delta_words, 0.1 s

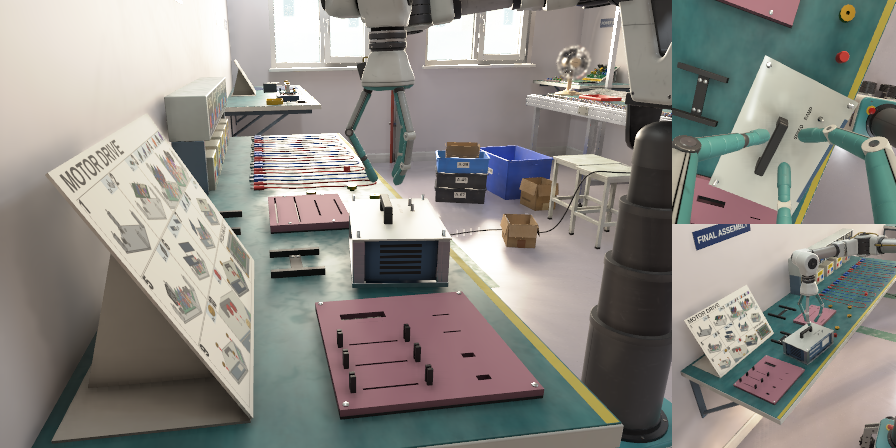R 88 210 885, 3 100 0, 100 -3 -6, 37, tips 0 -25 199, 22 12 199, -22 13 199. Base. Camera 361, 0 32 95, 100 1 0

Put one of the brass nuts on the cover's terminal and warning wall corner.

R left 4 down 3 away 36 ccw 2 open 1t500500500i500500500m500500500 B500500500
